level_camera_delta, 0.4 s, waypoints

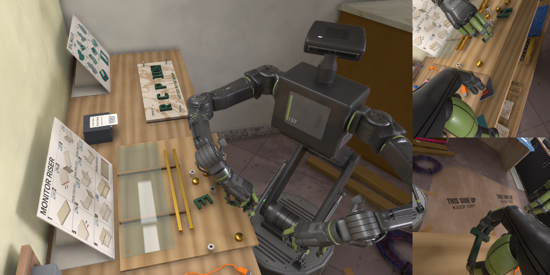R 120 900 726, 0 100 0, 96 0 -28, 52, tips 14 13 124, 23 79 125, 7 80 125, -10 41 57, -22 42 51. L 293 877 549, 1 100 1, 88 0 -47, 69, tips 15 -4 124, 24 -89 125, 7 -89 125, -10 -40 66, -21 -39 60. Base. Camera 984, 1 65 76, 100 -1 0

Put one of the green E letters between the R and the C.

R436489556500500500485t502530494i499484498m499485497r500501499l500500500 L424504560500469500501t500500500i500500500m500500500r500500500l500500500 B500500500
